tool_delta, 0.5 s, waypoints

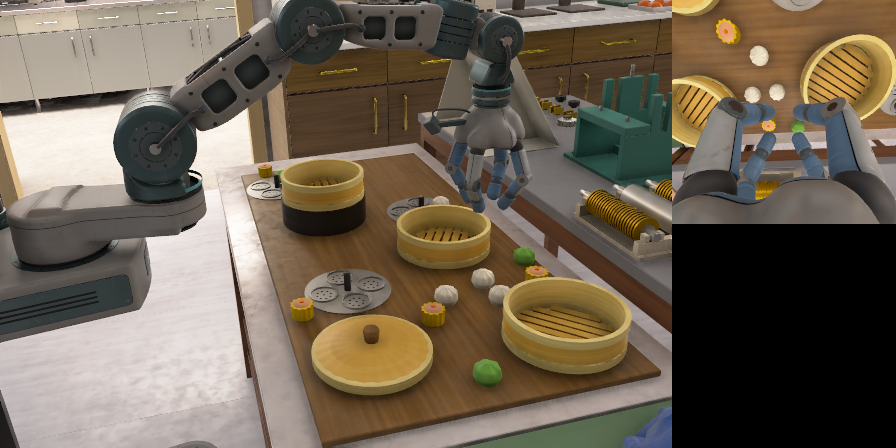R 230 424 1006, 0 100 0, 57 0 82, 40, tips 0 -30 157, 30 0 157, 0 29 157, -29 0 157. Base. Camera 1306, -2 42 91, 100 5 0

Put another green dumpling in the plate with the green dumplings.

R502501499500500500499t500500500i500500500m500499500r500500500 B555496422
